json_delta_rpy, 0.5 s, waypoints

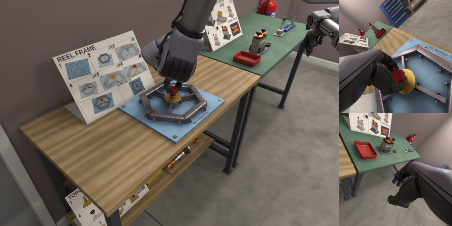R 564 -343 1047, 0 -1 -100, 98 -22 0, 36, tips 15 21 124, 23 73 125, 5 73 126, -11 40 66, -27 38 59. L 404 319 944, 0 2 -100, -63 78 1, 38, tips 15 -20 124, 23 -73 125, 5 -72 125, -12 -43 56, -28 -40 51. Base. Camera -539 378 1546, 79 -4 -62, -4 -100 1

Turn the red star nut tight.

{"right": {"position": {"x": -0.4, "y": -0.3, "z": 0.0}, "thumb": {"thumb_x": 0.1, "thumb_y": -0.1, "thumb_z": 0.0}, "index": {"index_x": -0.5, "index_y": -0.5, "index_z": 0.0}, "middle": {"middle_x": 0.0, "middle_y": -0.4, "middle_z": 0.0}, "ring": {"ring_x": -0.2, "ring_y": 0.0, "ring_z": 0.1}, "little": {"little_x": -0.1, "little_y": 0.0, "little_z": 0.1}}, "left": {"position": {"x": -0.9, "y": 1.0, "z": 0.0}, "rotation": {"roll": -0.6, "pitch": 0.2, "yaw": -61.1}, "grip": 0.24, "thumb": {"thumb_x": 4.0, "thumb_y": -37.9, "thumb_z": -13.0}, "index": {"index_x": -2.0, "index_y": 20.2, "index_z": -5.2}, "middle": {"middle_x": 0.0, "middle_y": 19.1, "middle_z": -7.0}, "ring": {"ring_x": 0.1, "ring_y": 0.0, "ring_z": -0.1}, "little": {"little_x": 0.4, "little_y": 0.7, "little_z": 0.5}}}
